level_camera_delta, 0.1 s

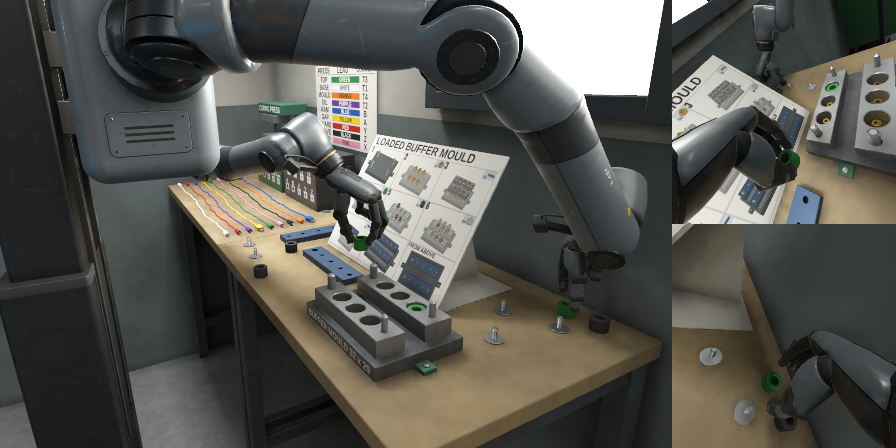R 389 362 716, 1 100 2, 32 -2 95, 50, tips 17 14 124, 27 80 125, 6 80 125, -13 40 66. L 39 298 850, 4 100 -1, -96 4 27, 21, tips 16 -27 123, 25 -65 124, 6 -64 125, -14 -43 56. Base. Camera 409, -1 30 95, 100 3 0

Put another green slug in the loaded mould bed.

R500500500500500500501t500500500i500500500m500500500r500500500 L489492448500501500485t501488497i500505499m500507498r500500500 B500500500
